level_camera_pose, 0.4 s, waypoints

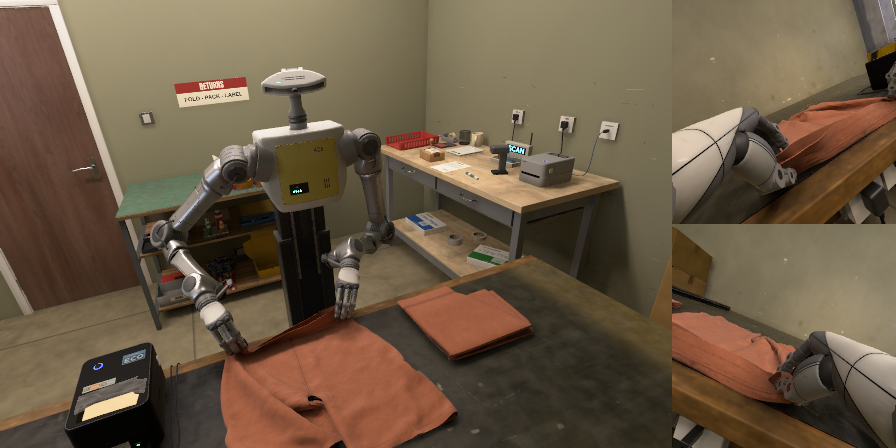R -331 731 808, 46 82 -34, 32 -51 -80, 0, tips 19 52 132, 27 62 137, 5 58 135, -12 52 132. L -45 728 919, -22 82 -52, -12 51 85, 20, tips 16 -33 134, 25 -69 135, 6 -69 135, -11 -69 131. Base. Camera 768, -3 42 91, 100 8 0
R417683452546582466532449420000t500500500i500500500m500500500r500500500 L489682480478582448488551585020t500500500i500500500m500500500r500500500 B500500500

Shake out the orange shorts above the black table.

Rt504534479i492469485m501487492r500499500 L488682482478585453489546588029t499504500i500495500m500496500r500496500
